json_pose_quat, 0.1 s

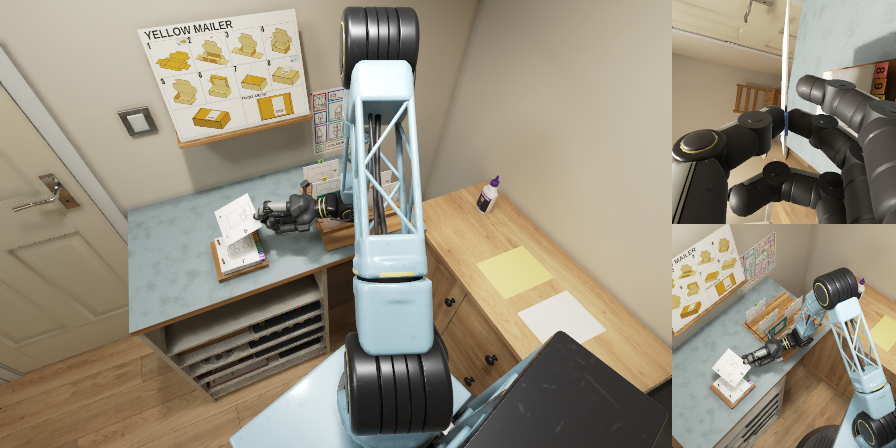R 656 -91 171, 64 72 -25, 2 -34 -94, 0, tips 0 -9 174, 30 19 178, 0 10 175, -30 -25 119. Camera 0 154 906, 51 -41 -76, -63 -78 0
{"arm": {"position": [0.656, -0.091, 0.171], "rotation": [0.541, -0.769, 0.188, -0.285], "gripper": 0.000, "thumb": [0.000, -0.009, 0.174], "index": [0.030, 0.019, 0.178], "middle": [0.000, 0.010, 0.175], "ring": [-0.030, -0.025, 0.119]}}

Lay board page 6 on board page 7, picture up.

{"arm": {"position": [0.646, -0.059, 0.134], "rotation": [0.583, -0.732, 0.233, -0.264], "thumb": [0.000, 0.006, 0.167], "index": [0.030, 0.018, 0.178], "middle": [0.000, -0.011, 0.164]}}
